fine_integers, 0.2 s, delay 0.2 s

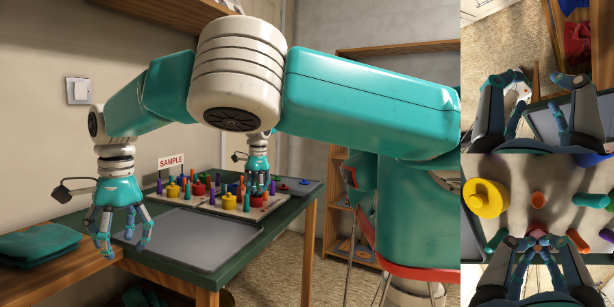R 396 -291 66, 0 0 -100, -89 -45 0, 11, tips 0 -12 122, 13 0 122, 0 13 122, -12 0 122. L 575 244 112, 0 0 -100, 99 13 0, 60, tips 0 37 123, 37 0 123, 0 -37 123, -37 0 123. Base. Camera 274 709 363, 21 -96 -16, -98 -21 1
39591,-29097,6586,-26749,16457,47,1147,0,-1153,12219,1255,0,12193,0,1335,12219,-1219,0,12188,57538,24445,11165,-20694,-23636,-100,5978,0,3657,12322,3656,0,12292,0,-3661,12311,-3665,0,12320,0,0,0

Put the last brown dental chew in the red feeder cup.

39614,-29122,5619,-26749,16459,-60,0,0,-1264,12227,1156,0,12194,0,1203,12206,-1110,0,12184,57568,24446,11138,-20692,-23634,-98,5998,0,3727,12328,3726,0,12324,0,-3671,12305,-3674,0,12314,-1,0,-1
